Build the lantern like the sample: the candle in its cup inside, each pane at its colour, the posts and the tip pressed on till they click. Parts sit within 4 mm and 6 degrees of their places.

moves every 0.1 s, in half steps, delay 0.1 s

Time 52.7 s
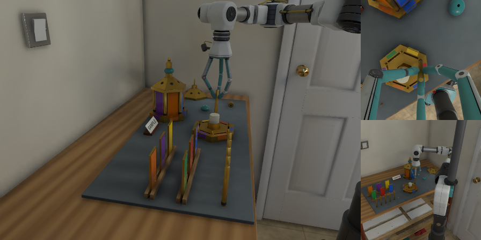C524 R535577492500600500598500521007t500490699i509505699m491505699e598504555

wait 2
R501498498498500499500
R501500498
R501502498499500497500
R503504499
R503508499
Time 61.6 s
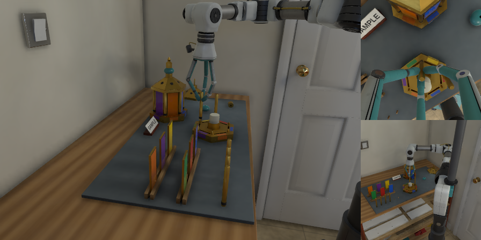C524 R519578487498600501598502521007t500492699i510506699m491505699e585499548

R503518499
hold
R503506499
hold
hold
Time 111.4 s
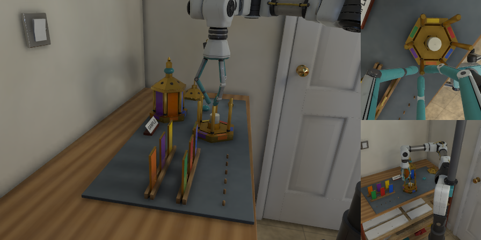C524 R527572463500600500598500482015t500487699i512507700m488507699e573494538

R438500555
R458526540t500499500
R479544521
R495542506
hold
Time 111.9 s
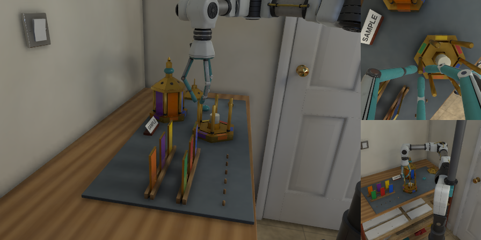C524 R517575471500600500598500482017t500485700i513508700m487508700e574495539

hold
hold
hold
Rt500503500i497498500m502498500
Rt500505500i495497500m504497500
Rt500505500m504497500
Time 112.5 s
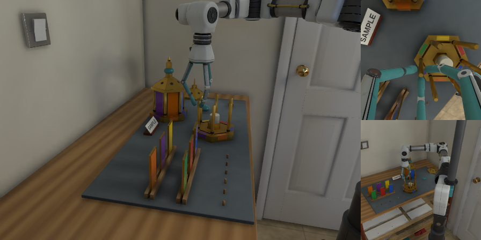C524 R517578471500600500598500482016t500486700i512507700m488507700e574496539

Rt500504499i494497498m505497498
Rt500507497i490494495m510495496
Rt500507497m509495496
hold
R503492499
R503490499
R503488499
hold
Rt500508497i489493495m511494495
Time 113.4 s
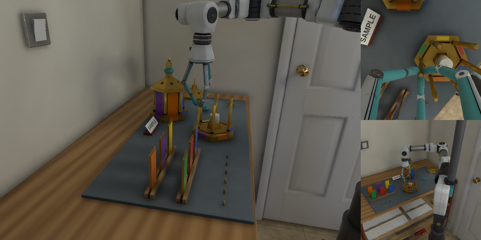C524 R517577471500600500598500482008t500490699i509505699m491505699e574496539

Rt500509497i488492495m512493495
Ri487492495m513493495
hold
Rt500505498i494496497m506496497
R503496499t500499500i500500499m500500499
R503498499i501500500m499501500
R504500500t500498500i501501500m499501500
R504490500t500498500i501501500m498501500
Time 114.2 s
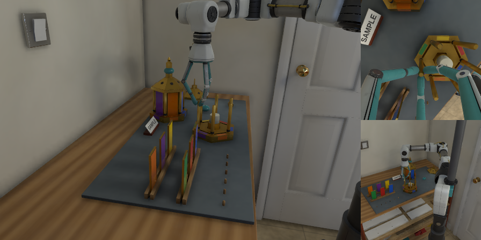C524 R517577471500600500598500482010t500489699i510506699m490506699e574496539

R504466500t500498500i502501500m498501500
R507452519t500498500
R514458552m499501500
R519476579t500499500i501500500
R522492589
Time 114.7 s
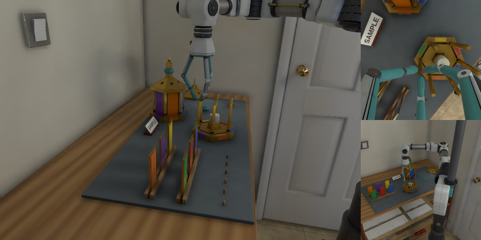C524 R517572474500600500598500482016t500486699i512507700m488507699e576496541

R518512572t500499500
R512538542m499500500
R507546519
R505534504
hold
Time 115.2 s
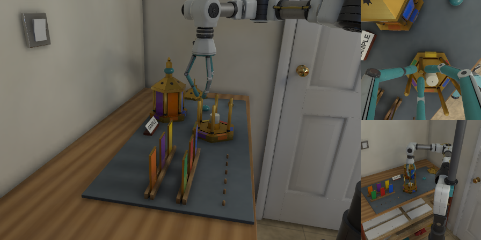C524 R520575487500600500598500482018t500485699i513507700m487507699e585499548

R503502499
hold
hold
hold
Rt500502500i497498500m502499500
Rt500504500i495497500m504498500
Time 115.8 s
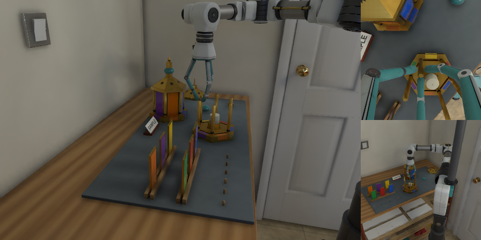C524 R520578487500600500598500482018t500485699i513507700m487507699e585499548

hold
Rt500500501i499500499m500501500
Rt500503499i494497497m504498498
Rt500505498i492495497m507496497
Rt500503498i494496498m505497498
R503492499t500503498i493496497m506497498
R503488499t500505499i491495497m507496498
Rm508496497
Rt500505498i490494496m509495496
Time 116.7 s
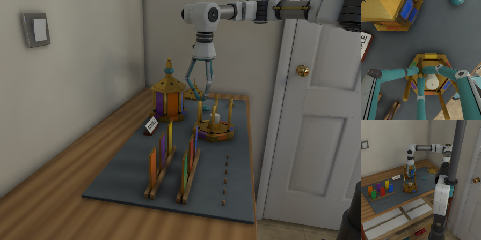C524 R520577487500600500598500482008t500489698i508505699m490506699e585499548

Rt500506498i489493495m510494496
Rt500507497i488493494m512493495
Rt500508497i487493494
hold
R503494497t500504499i493496498m506496498
R503496497t500499500i501500500m500499500
R503498497t500499500m499500500
R503500497t500498500i501501500m499501500
R503490499t500498500i501501500m498501500
R503466499m499501500
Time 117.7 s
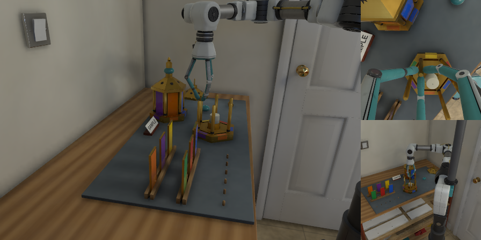C524 R520577487500600500598500482012t500488699i510506700m489506699e585499548

R522452505t500501500i500500499
R556458517t500501500
R583476526t500499500i502501500m499500500e568526539
R590492529
R573512524t500498501i502501500m499501500
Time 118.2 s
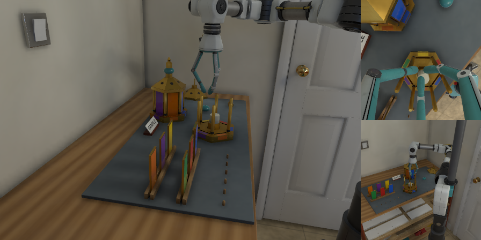C524 R528571490500600500598500482014t500487699i511507699m488507699e590500551

R544536513
R522546505
hold
hold
hold
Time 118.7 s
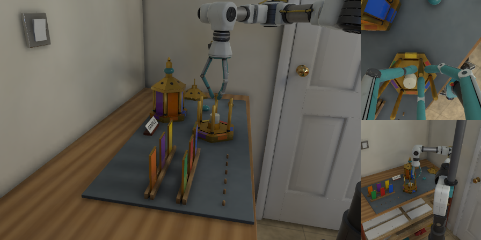C524 R535577492500600500598500482017t500485700i513507699m487508699e598503555

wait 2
R503498499t500505500i497498500m504497500
hold
Rt500504500i497498500
Rt500503499i498499499m503498499
Rt500506497i493496497m508495496
Rt500507497i492495497m509495496
Rt500508497i491495497m510494496
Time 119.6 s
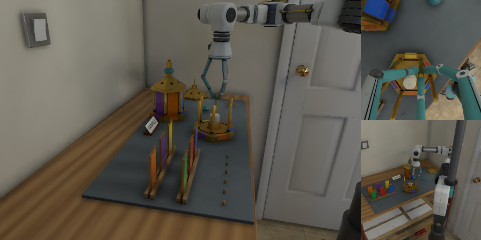C524 R535578492500600500598500482008t500490699i509505699m491505699e598503555

R503492499
R503490499
hold
R503490497t500509497i490494496m511493496
Rt500510497i489493495m513492495
Ri488493495m513492494
hold
Rt500507497i491495496m510494496
R503494499t500502499i497498499m503498499
R503496499t500499500i501500500m499500500
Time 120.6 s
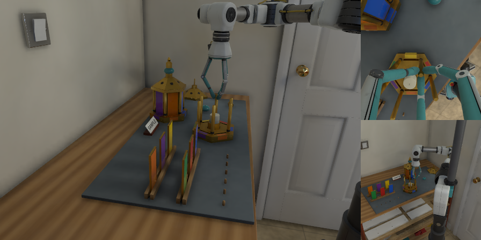C524 R535577492500600500598500482008t500490699i509505699m491506699e598503555

R503498499t500499500i501501500m499501500
R503498499t500498500i501501500m498501500
R504478500t500498500i502501500
R509456495t500498500m498501500
R531452475t500498500
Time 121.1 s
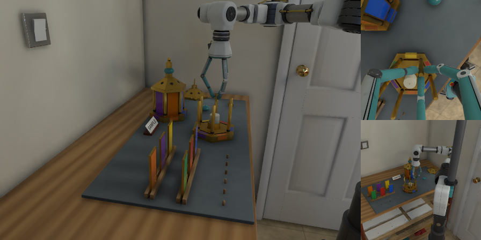C524 R535576492500600500598500482014t500487699i512507699m488507700e598503555

R557466451
R571486440t500499500i501501500m499500500
R567502443
R549526460
R527544479t500499500
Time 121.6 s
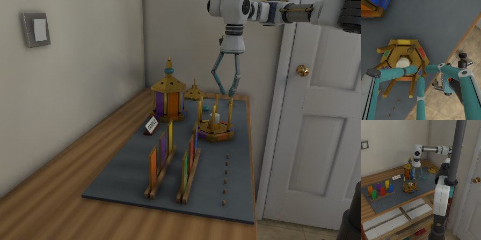C524 R545571483500600500598501482017t500485699i513508699m487507700e597502555

R512540492
R505524498
hold
hold
hold
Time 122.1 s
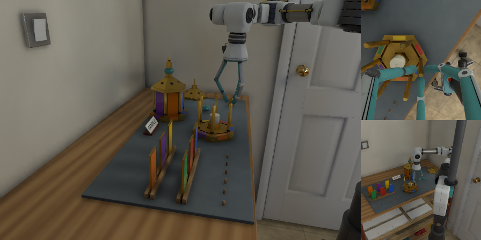C524 R547577482500600500598500482018t500484699i513508699m487507700e597502554

R503498499t500502500i498499500m503498500
Rt500504500i496498500m505497500
Rt500504500i496498500
Rt500504500i497498500
Rt500502499i496497498m506497497
Rt500505497i491495496m511494495
Rm510494496
R503494499t500505498
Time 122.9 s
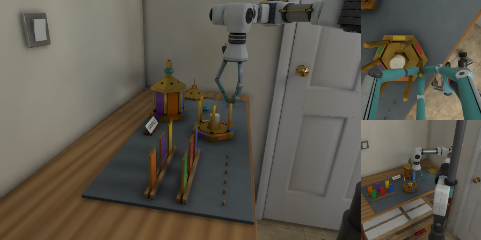C524 R547578482500600500598500482008t500489698i509505699m491505699e597502554

R503490499
Rm510495496
R503490499t500506498i491495496m511494495
Rt500507498i490494496m513493495
Rt500508498i489494495m514492494
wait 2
R503494497t500503499i494497498m507496497
R503496497t500500499i500499500m500499500
R503500497t500499500i501500500m499500500
R503498499t500499500i501501500m499501500
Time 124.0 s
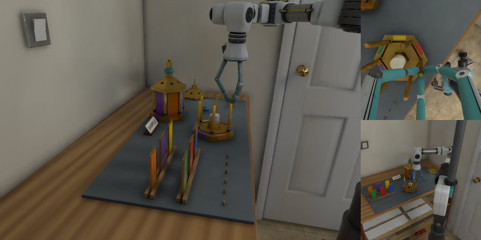C524 R547577482500600500598500482010t500489698i510505699m490505700e597502554

R503478499t500498500i501501500m498501500
R502456495m499501500
R497452463t500499500
R490466430i501501500m498501500
R486486410t500499501i502501500
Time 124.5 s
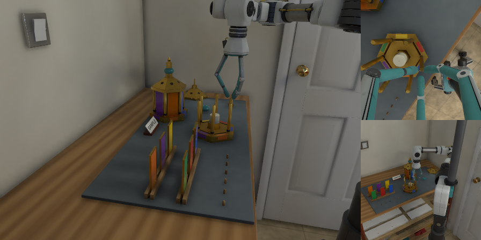C524 R546572479500600500598500482014t500487698i511507699m489506700e596502554

R485502412
R492524439t500499501
R499544469
R502542490t500499500
hold
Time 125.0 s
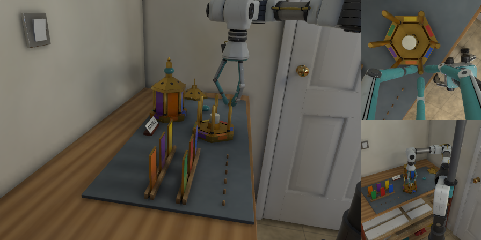C524 R544575466500600501598500482017t500485700i513508699m487507700e582500546

hold
hold
hold
Rt500502500i498499500m503498500
Rt500505500i496498500m505497500
Ri496498500
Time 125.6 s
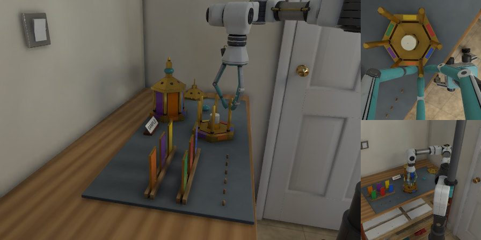C524 R544578466500600500598500482015t500486699i512507699m488506700e582500546

Rt500501500m503499499
Rt500504498i494496497m508496496
Rt500506497i491495496m510494495
hold
R503492499m510495496
R503488499
hold
Rt500506498i491495496m511494496
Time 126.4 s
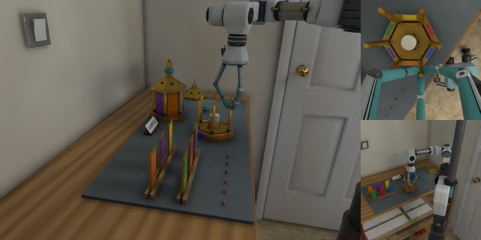C524 R544577466500600500598500482008t500489698i509505699m491505699e582500546

Rt500507498i490494496m512493495
Rt500508497i488493495m514493494
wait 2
R503496499t500504499i494496498m507496497
Rt500499500i500499500m500499500
R503500499i501500500m499500500
Rt500498500i501501500m499501500
R503496499t500498500i502501500m499501500
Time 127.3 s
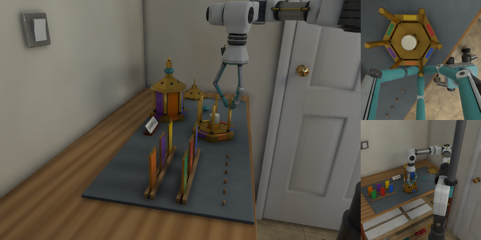C524 R544577466500600500598500482011t500488698i510506699m489506700e582500546

R503486497t500497500m498501500
R502466495500496500500t500491501i508504500m492505500
R498448490500488500500t500491501i508505500m491505500
R487440475500478500500i507504500
R478446457500468500500
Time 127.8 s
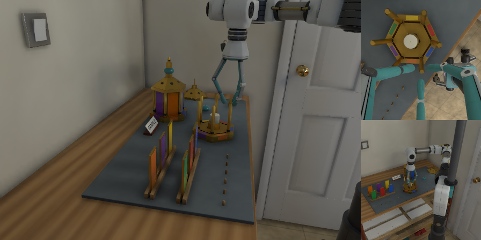C524 R543572465500600500599500485030t500478699i518511699m481511700e582500545

R467466437500460500500t500499500
R456484423500454500500
R450498412500454500500
R444506405500454500500
R443510402499454502500
